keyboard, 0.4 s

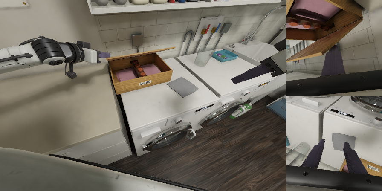R 372 220 284, 9 86 50, -89 29 -34, 52. L -193 249 501, 34 45 83, -92 -2 39, 0. Base. Camera 480, 0 76 65, 100 0 0

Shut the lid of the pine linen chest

L> d12 f57 s18 k5 q1 j3
